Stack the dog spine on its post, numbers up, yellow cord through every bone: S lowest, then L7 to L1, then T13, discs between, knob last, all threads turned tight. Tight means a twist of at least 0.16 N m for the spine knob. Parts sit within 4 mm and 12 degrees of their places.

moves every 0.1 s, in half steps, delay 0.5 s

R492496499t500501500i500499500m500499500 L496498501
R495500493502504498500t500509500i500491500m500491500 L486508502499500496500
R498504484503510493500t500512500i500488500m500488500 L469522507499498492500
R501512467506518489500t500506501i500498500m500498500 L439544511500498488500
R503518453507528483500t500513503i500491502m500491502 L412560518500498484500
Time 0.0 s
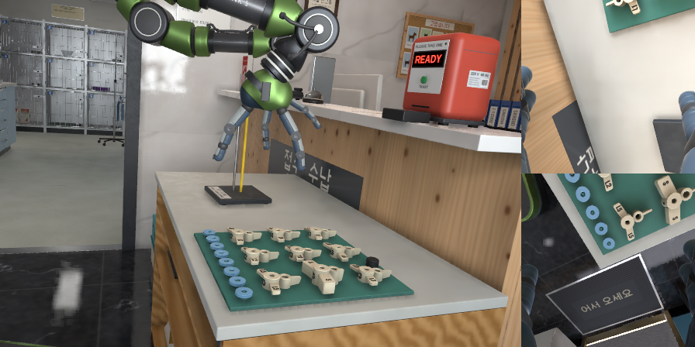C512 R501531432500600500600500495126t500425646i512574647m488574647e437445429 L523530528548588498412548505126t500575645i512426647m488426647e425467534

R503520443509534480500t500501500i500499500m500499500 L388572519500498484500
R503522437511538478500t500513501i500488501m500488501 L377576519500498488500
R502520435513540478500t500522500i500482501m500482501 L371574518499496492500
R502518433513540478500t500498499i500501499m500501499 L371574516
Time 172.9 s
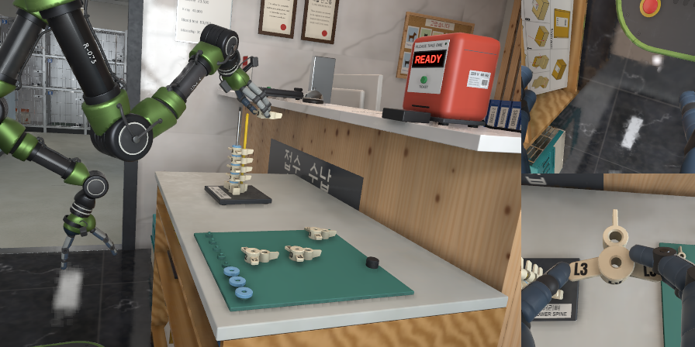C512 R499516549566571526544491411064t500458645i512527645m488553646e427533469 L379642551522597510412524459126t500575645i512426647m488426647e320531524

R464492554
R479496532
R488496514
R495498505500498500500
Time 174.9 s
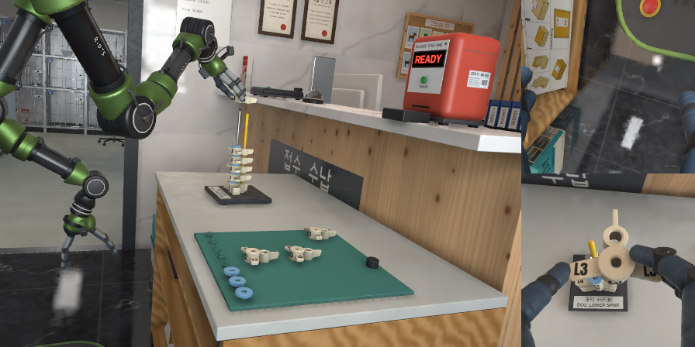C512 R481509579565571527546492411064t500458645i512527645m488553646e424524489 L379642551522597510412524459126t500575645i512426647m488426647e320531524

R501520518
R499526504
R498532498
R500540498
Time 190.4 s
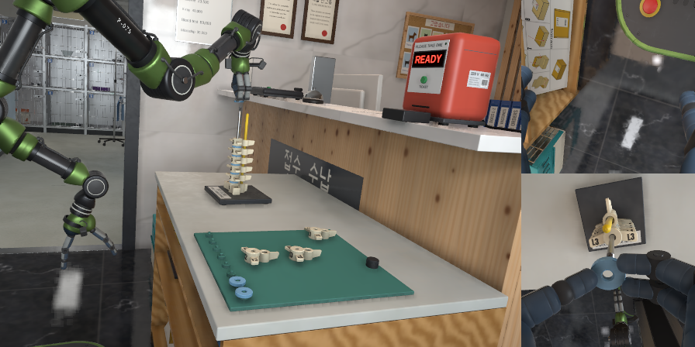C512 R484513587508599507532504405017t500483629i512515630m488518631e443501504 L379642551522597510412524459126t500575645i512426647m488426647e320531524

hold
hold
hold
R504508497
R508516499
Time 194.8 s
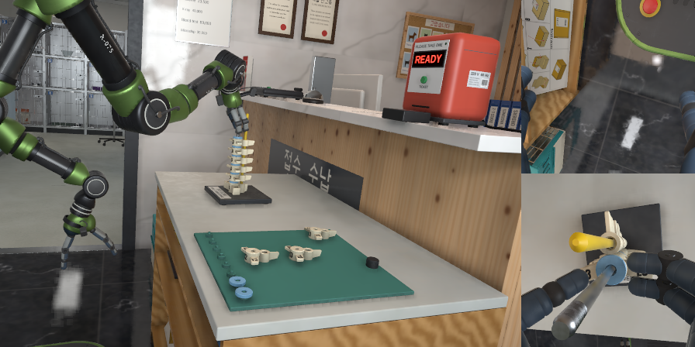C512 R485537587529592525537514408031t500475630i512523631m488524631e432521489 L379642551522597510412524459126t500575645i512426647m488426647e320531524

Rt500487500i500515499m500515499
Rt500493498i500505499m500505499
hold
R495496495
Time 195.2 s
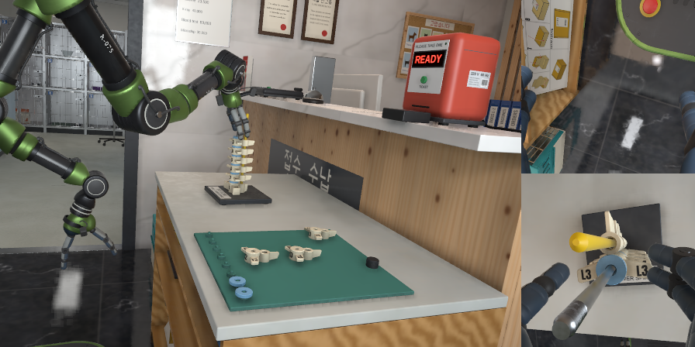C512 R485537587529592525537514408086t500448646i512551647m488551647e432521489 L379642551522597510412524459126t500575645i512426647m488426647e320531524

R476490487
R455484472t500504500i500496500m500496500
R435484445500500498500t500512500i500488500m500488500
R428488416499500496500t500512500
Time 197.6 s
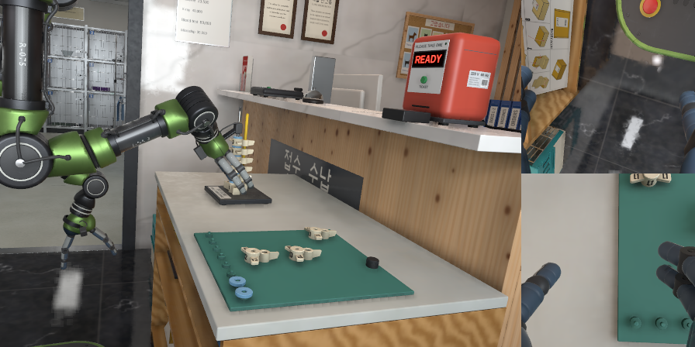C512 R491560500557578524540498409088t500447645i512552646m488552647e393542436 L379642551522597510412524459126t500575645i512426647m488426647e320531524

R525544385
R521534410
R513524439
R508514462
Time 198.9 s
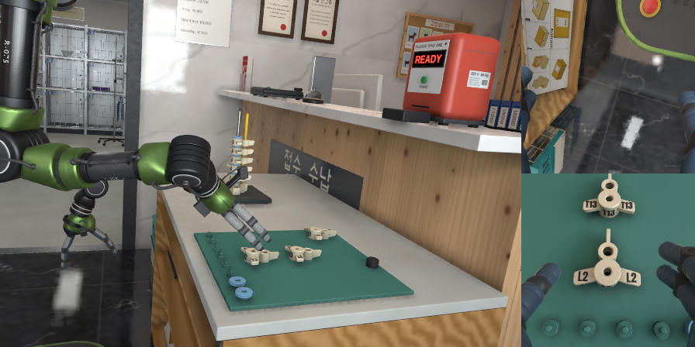C512 R501576456567571523540492409088t500447645i512552646m488552647e386541441 L379642551522597511412524459126t500575645i512426647m488426647e320531524

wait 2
R500520500
R500538500
R500550500
R498550500
R498540500
R498530500
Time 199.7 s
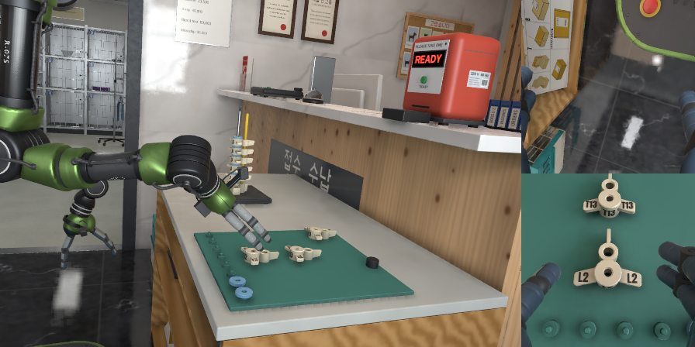C512 R501577456567571523540492409088t500447645i512552646m488552647e386541441 L379642551522597511412524459126t500575645i512426647m488426647e320531524

hold
R500508500
hold
Rt500503500i500496500m500496500
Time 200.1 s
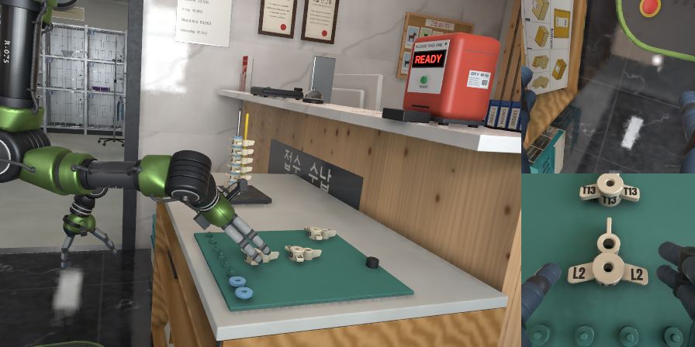C512 R501584456567571523540492409088t500447645i512552646m488552647e386541441 L379642551522597511412524459126t500575645i512426647m488426647e320531524

Rt500508500i500494500m500495500
R498500502t500503500i500497500m500498500
Rt500509500i500493500m500494500
Rt500502500i500497500m500496500
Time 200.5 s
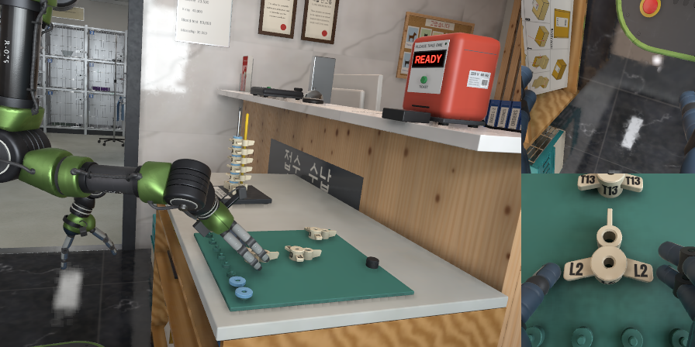C512 R501587456567571523540492409088t500447645i512552646m488552647e386541441 L379642551522597511412524459126t500575645i512426647m488426647e320531524

R498498502t500508500i500493500m500494500
R499498504t500516499i500489500m500487500
R497500505t500527495i500481498m500478498
R497500507t500529494i500481498m500474497
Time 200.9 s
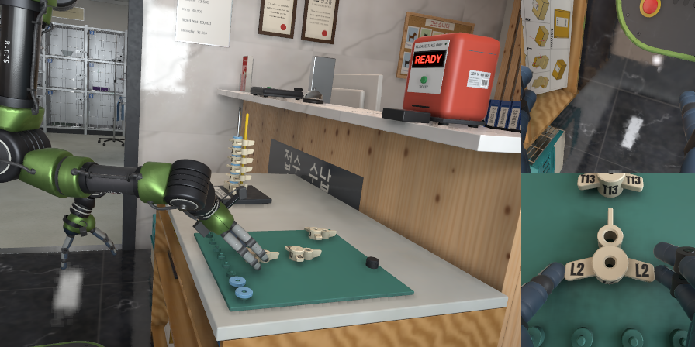C512 R501587456567571523540492409079t500452645i512548646m488549647e386541441 L379642551522597511412524459126t500575645i512426647m488426647e320531524

R497500507t500530493i500482497m500466495
R497500507i500487497m500461494
Rt500524495i500491498m500468497
Rt500521496i500495499m500471497
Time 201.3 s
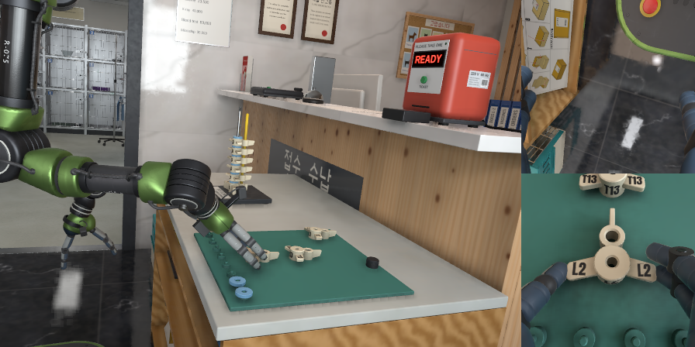C512 R501587457567571523540492409070t500457645i512539646m488549647e385541441 L379642551522597511412524459126t500575645i512426647m488426647e320531524

Rt500518497i500497499m500474498
Rt500520497i500495499m500466496
Rt500526494i500490498m500461494
Rt500528493i500488497m500460494
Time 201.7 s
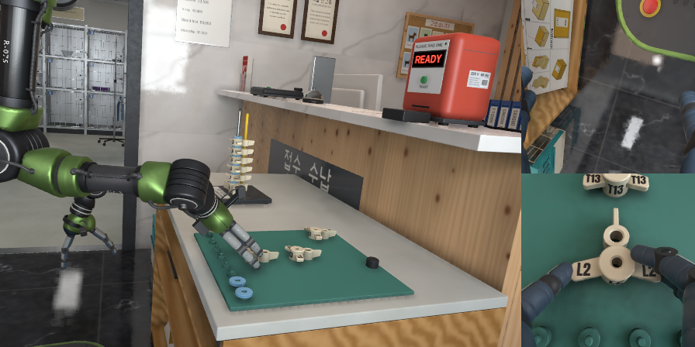C512 R500587458567571523540492409062t500461645i512528645m488552646e385541441 L379642551522597511412524459126t500575645i512426647m488426647e320531524

Rt500529493
hold
Rt500528493i500490498m500461494
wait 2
R498484500
R498468502
R497438509t500527494i500491498m500462495
R495414521
R491402550
R488402581
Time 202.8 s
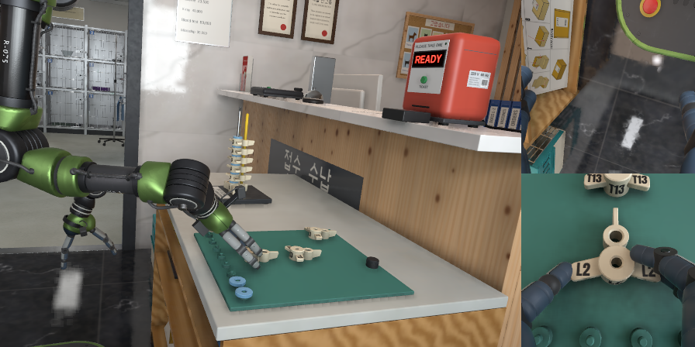C512 R500587458567571523540492409062t500461645i512527645m488551646e385541441 L379642551522597511412524459126t500575645i512426647m488426647e320531524

R484408606500498498500
R482412618
R480414622500496500500
R480414622
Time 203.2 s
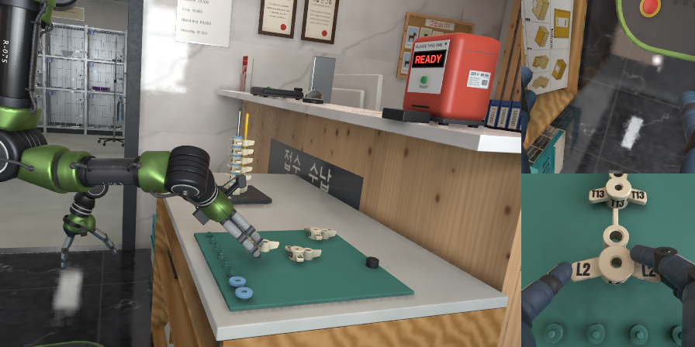C512 R500580459567571523540492409062t500461645i512528645m488551646e384541441 L379642551522597511412524459126t500575645i512426647m488426647e320531524

R480416622502496500500
R481418624
R479416625
R479416625502496500500
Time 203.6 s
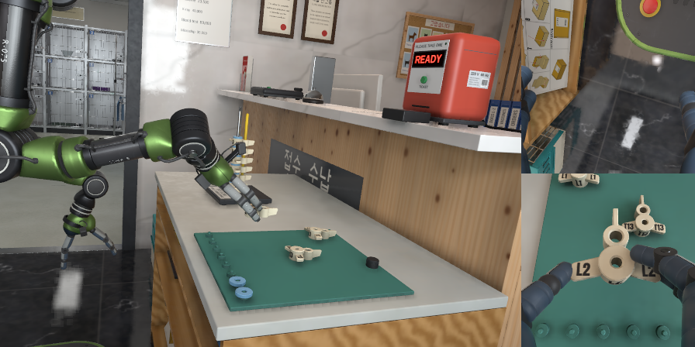C512 R498565474567571522540491409062t500461645i512528645m488551646e383541438 L379642551522597511412524459126t500575645i512426647m488426647e320531524

R479416625
R479418625
R481416624
R480416622500496500500
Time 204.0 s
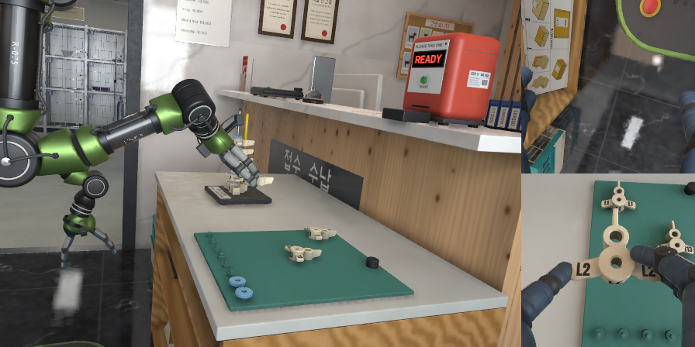C512 R495553491567571523541491409062t500461645i512528645m488551646e390542436 L379642551522597511412524459126t500575645i512426647m488426647e320531524

R478416623
R478416623
R479420625502498500500
R479424627502498500500
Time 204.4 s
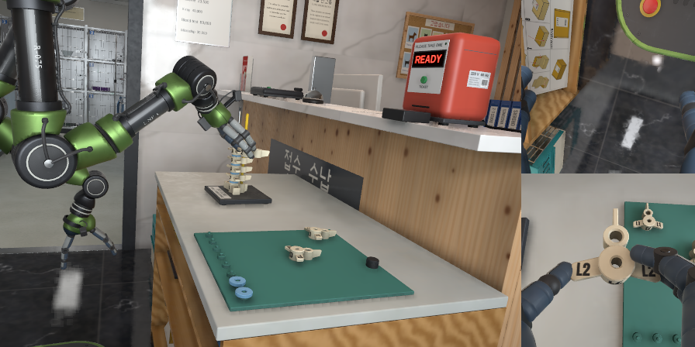C512 R492538513566571524542491410062t500461645i512528645m488551646e402542441 L379642551522597511412524459126t500575645i512426647m488426647e320531524

R477432631502496500500
R476440635
R474452637
R476464635
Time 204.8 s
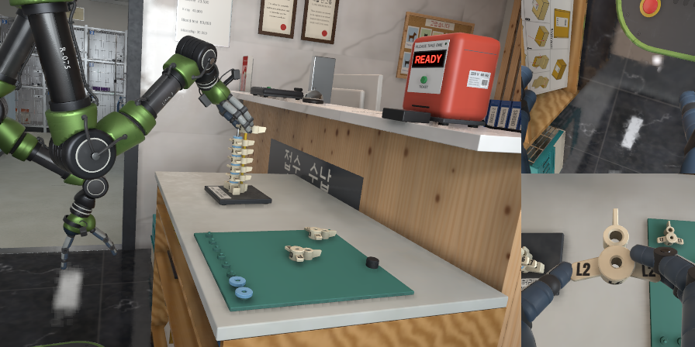C512 R489525533566571524543491410062t500461645i512528645m488551646e414539455 L379642551522597511412524459126t500575645i512426647m488426647e320531524

R479476616
R483486590500498500500
R489494558
R491496536
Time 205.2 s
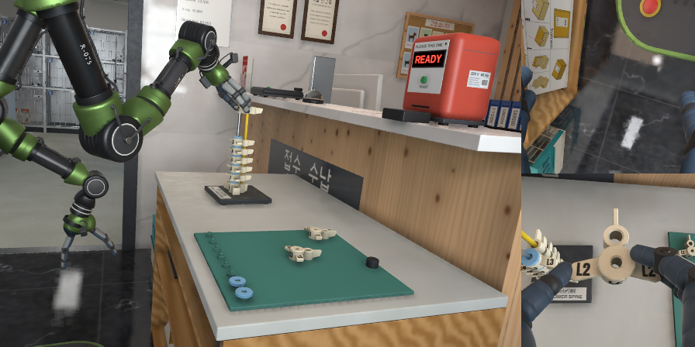C512 R486514554566571526544491411062t500461645i512528645m488551646e422533473 L379642551522597510412524459126t500575645i512426647m488426647e320531524

hold
hold
hold
hold
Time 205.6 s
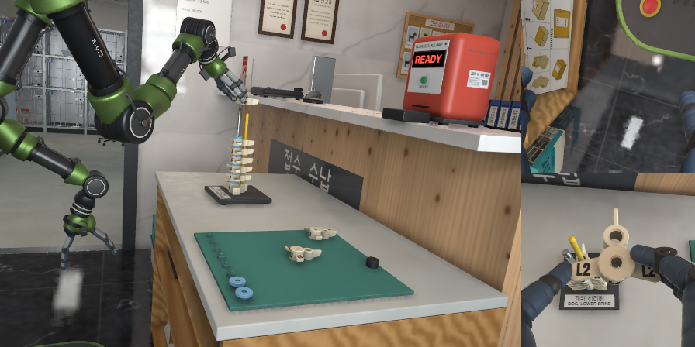C512 R482510574566571526545491411062t500461645i512528645m488551646e424525487 L379642551522597510412524459126t500575645i512426647m488426647e320531524

hold
hold
hold
R497498494i500490497m500462494
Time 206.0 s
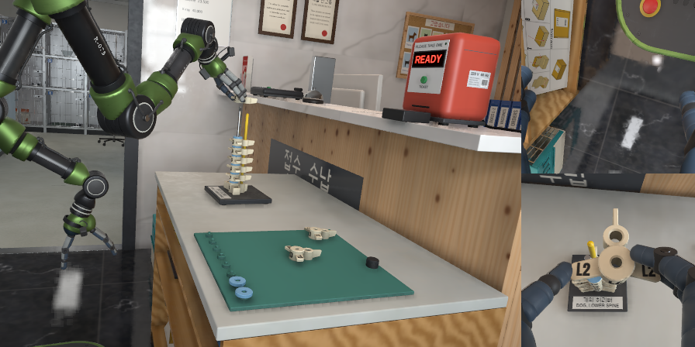C512 R481509579565571526545491411062t500461645i512528645m488551646e424524489 L379642551522597510412524459126t500575645i512426647m488426647e320531524

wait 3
R500500514
R503502532
R505506546
R505510546
R503516532
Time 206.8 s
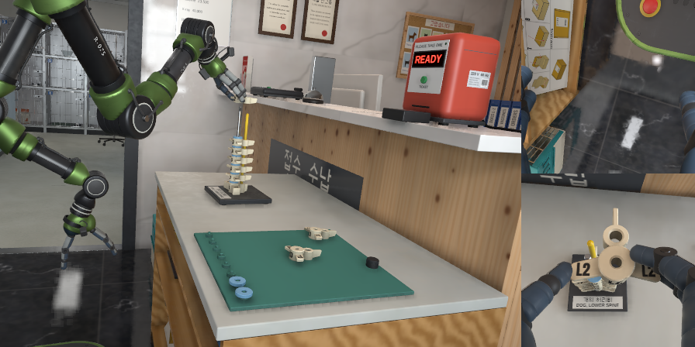C512 R481510579565571526545491411062t500460645i512527645m488551646e424524489 L379642551522597510412524459126t500575645i512426647m488426647e320531524

R500520516
R499526504
R498534498
R499544496
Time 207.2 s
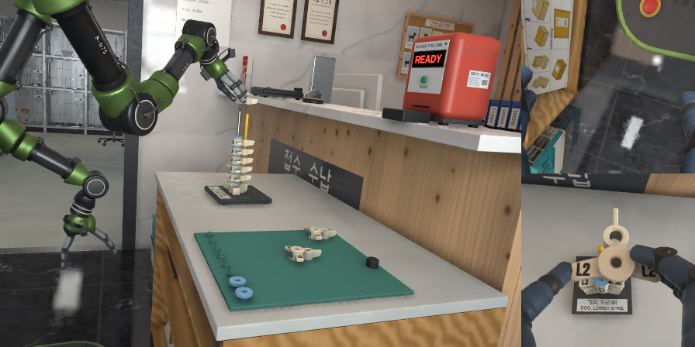C512 R482510583565571526545491411062t500460645i512527645m488551646e424522491 L379642551522597510412524459126t500575645i512426647m488426647e320531524

R499554496
R499574496
R497586496
R497586496
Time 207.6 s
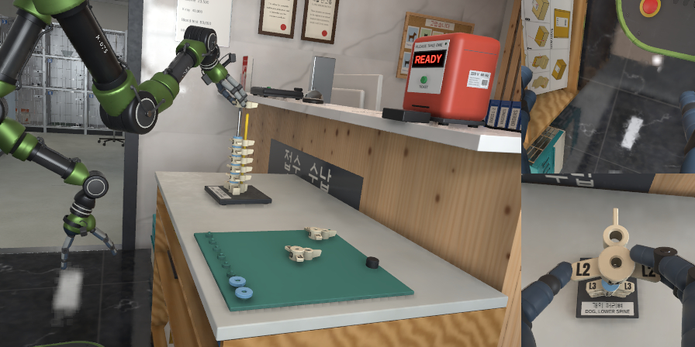C512 R482514587565571526545491411062t500460645i512527645m488551646e424521493 L379642551522597510412524459126t500575645i512426647m488426647e320531524

R497572496
R497552496
R499532496t500520496i500493498m500471497
R499516496t500507499i500498499m500490500
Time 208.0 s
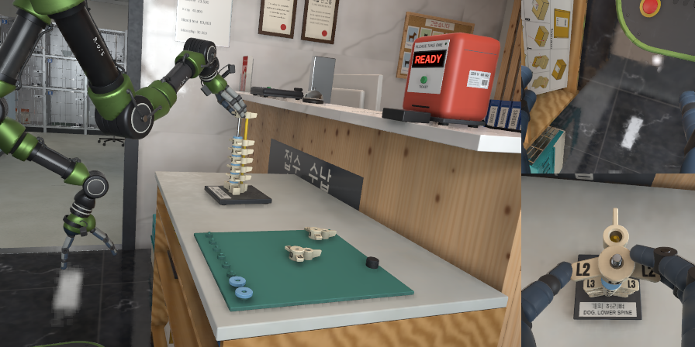C512 R482524587565571526545491411062t500460645i512527645m488551646e422524489 L379642551522597510412524459126t500575645i512426647m488426647e320531524

R501506494t500499500i500501500m500501500
R501500492t500498500i500502500m500502500
R501498492t500500501i500501500m500501500
R502496490t500499500i500502500m500502500
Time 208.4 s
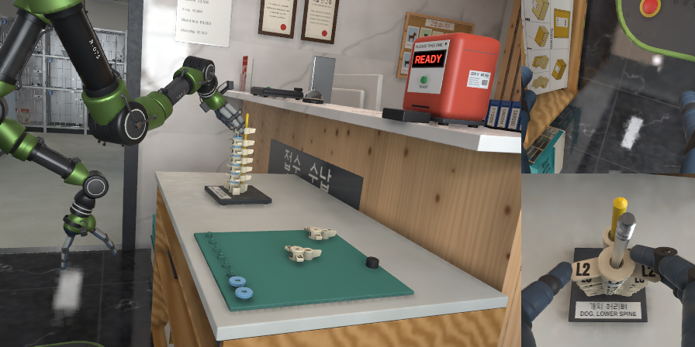C512 R482534587565571526545491411062t500460645i512527645m488551646e420527485 L379642551522597510412524458126t500575645i512426647m488426647e320531524

R502496490t500496500i500506500m500505500
Rt500491500i500520501m500508500
R501498492t500495500i500516501m500502500
Rt500492500i500517501m500503500
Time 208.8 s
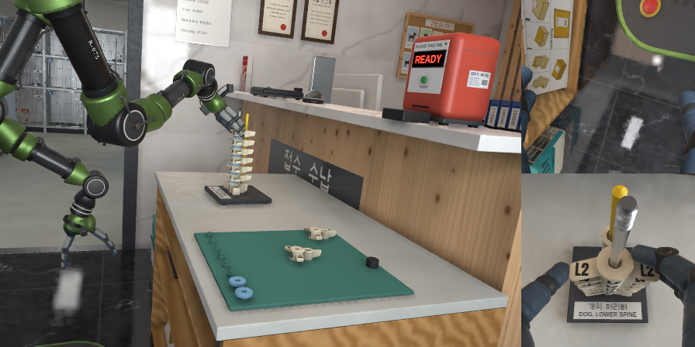C512 R482537587565571526545491411067t500457645i512529645m488553646e420528484 L379642551522597510412524458126t500575645i512426647m488426647e320531524

R499498496t500496500m500499500
Rt500498500m500498500
Rm500495500
Rm500494500
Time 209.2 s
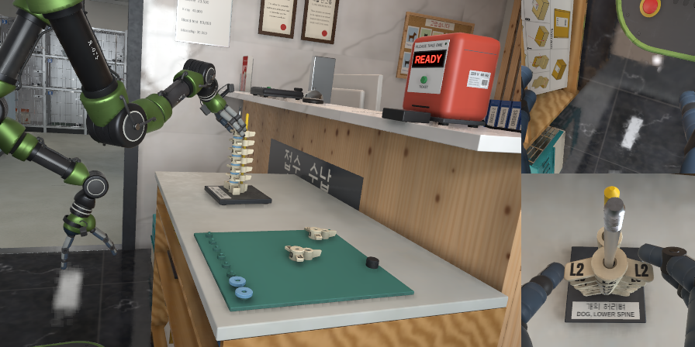C512 R483537586565571526545491411081t500450645i512539646m488558646e420528483 L379642551522597510412524458126t500575645i512426647m488426647e320531524

hold
hold
hold
Rt500499501i500502501m500501501
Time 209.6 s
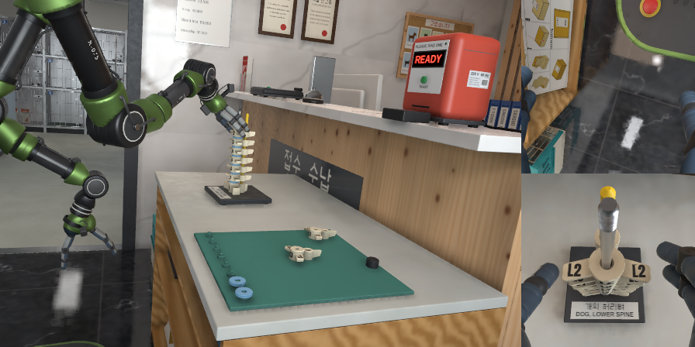C512 R483537586565571526545491411091t500446645i512551646m488557646e420528483 L379642551522597510412524459126t500575645i512426647m488426647e320531524

Rt500494501i500507501m500506501
Rt500486501i500515501m500513501
Rt500484501i500518500m500514501
Rt500485500i500513500m500515499
Rt500491499i500509499m500510499
hold
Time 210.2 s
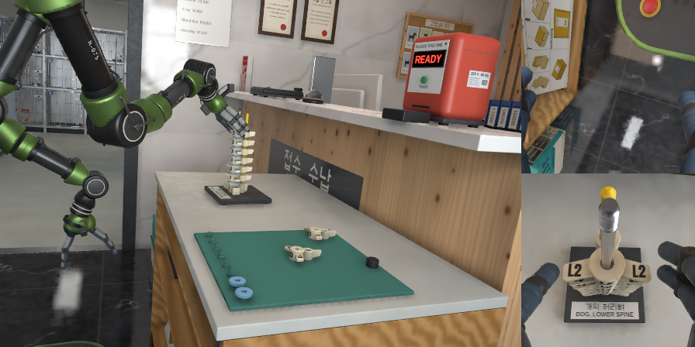C512 R483537586565571526545491411090t500446645i512553647m488553647e420528483 L379642551522597510412524459126t500575645i512426647m488426647e320531524

hold
hold
R478492489
R456486476t500504500i500496500m500496500
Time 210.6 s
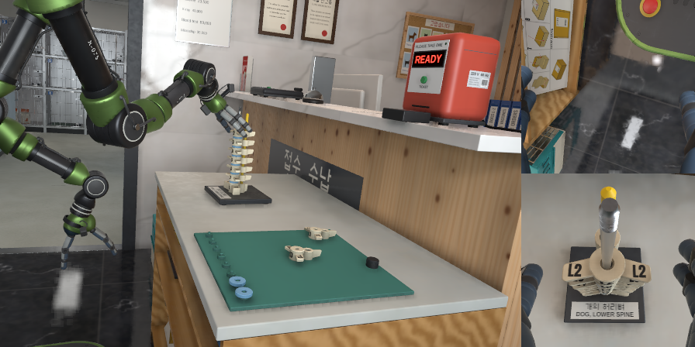C512 R483537586565571526545491411125t500428646i512571647m488570647e420528483 L379642551522597510412524459126t500575645i512426647m488426647e320531524

R432480452502502502500t500512500i500488500m500488500
R426482426501506506500t500512500i500488500m500488500
R446496399502514512500t500511500i500489500m500489500
R478512380502520516500t500511500i500489500m500489500
R506528368501524518500t500511500i500489500m500489500
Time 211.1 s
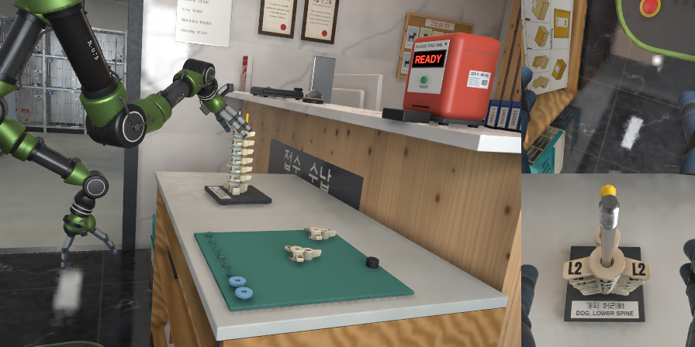C512 R483536585565571526545491411126t500425645i512574647m488574647e420529483 L379642551522597510412524459126t500575645i512426647m488426647e320531524

R519534362501526520500t500511500i500489500m500489500
R525536361501526522500t500511499i500489499m500489499
R525536361503526522500t500511495i500489495m500489495
R525536361503526522500t500512490i500488490m500488490
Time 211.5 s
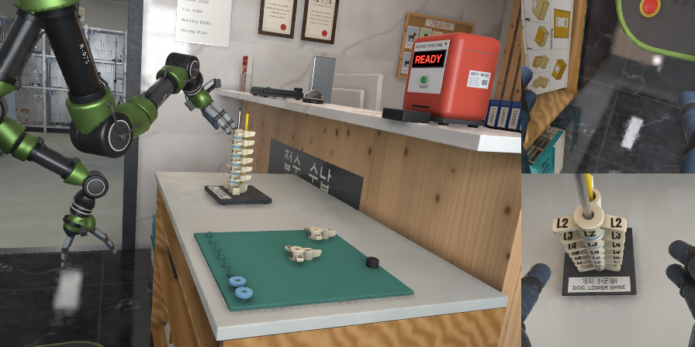C512 R472534574564573525542494410104t500439646i512560647m488560647e415533476 L379642551522597510412524459126t500575645i512426647m488426647e320531524

R524536363501526520500t500513485i500487485m500487485
R524536363501526520500t500512488i500489488m500489488
R524536363501526520500t500511493i500490493m500490493
R524538363501526522500t500502500i500499500m500499500
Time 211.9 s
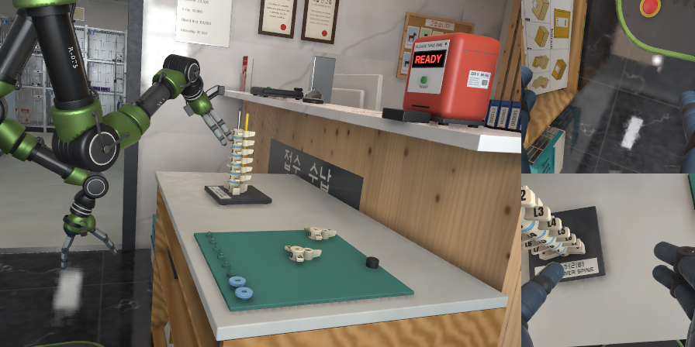C512 R474539555559579518532498405081t500450646i512548647m488548647e411538462 L379642551522597510412524459126t500575645i512426647m488426647e320531524

R526538363501526522500t500506497i500495498m500495498
R526536363501526522500t500504499i500496499m500496499
R526536363501526520500t500507496i500495497m500495497
R526536363501526520500t500512495i500491497m500491497
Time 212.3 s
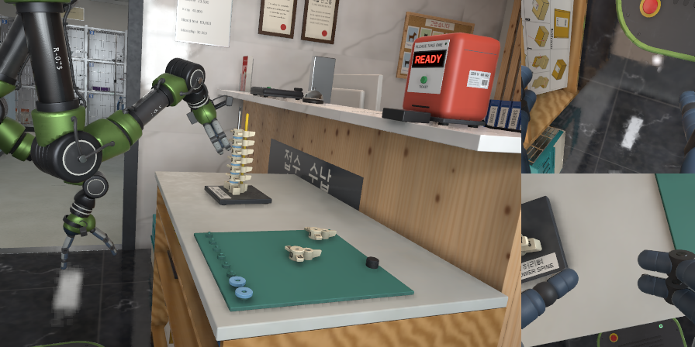C512 R479546530550586511516503401046t500468631i512531632m488531632e407541449 L379642551522597510412524459126t500575645i512426647m488426647e320531524

R524538363501526520500t500502500i500498500m500498500
R526536363503526520500t500506498i500494499m500494499
R524538363501526520500t500495503i500502502m500502502
R526538363501526520500
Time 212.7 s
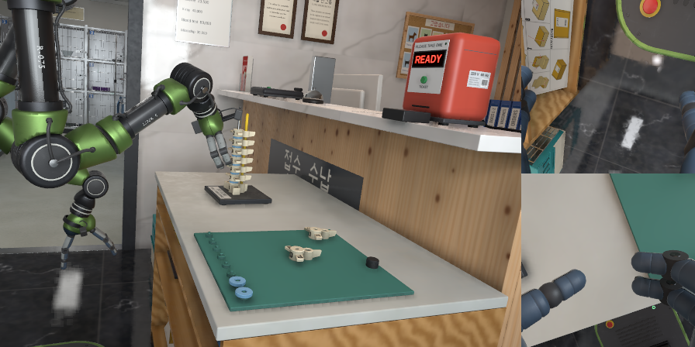C512 R483552508540591506502506400035t500474629i512526630m488526630e401542441 L379642551522597510412524459126t500575645i512426647m488426647e320531524

R526538363501524522500
R526538363501524522500
R526536363501526522500
R526536363501526520500
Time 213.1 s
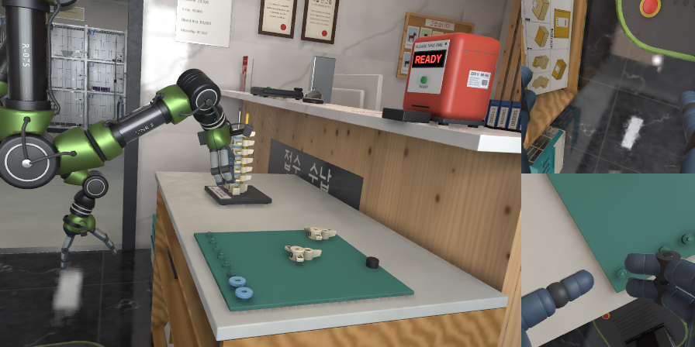C512 R486558488531595503489507401024t500480627i512521629m488521629e395542437 L379642551522597510412524459126t500575645i512426647m488426647e320531524

R526538363501526520500
R526538363501524520500
R528538362501522520500
R526540363500520516500
